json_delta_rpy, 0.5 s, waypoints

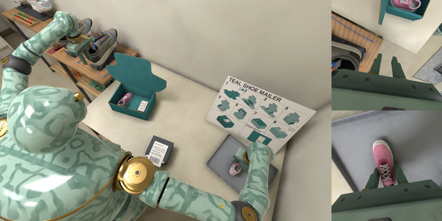R 346 -661 28, 0 -1 -100, -41 -91 1, 39. L 588 285 265, -1 0 -100, -100 2 1, 28. Base. Camera 70 -334 840, 50 15 -85, 30 -95 1

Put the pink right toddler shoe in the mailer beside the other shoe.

{"right": {"position": {"x": 17.7, "y": 63.5, "z": 84.3}, "rotation": {"roll": -0.1, "pitch": -0.1, "yaw": 0.0}, "grip": 0.28}, "left": {"position": {"x": 0.0, "y": 0.0, "z": -0.1}, "rotation": {"roll": 0.0, "pitch": 0.0, "yaw": 0.9}}, "base": {"forward": 0.2, "left": 0.1, "turn_left": 0.0}}
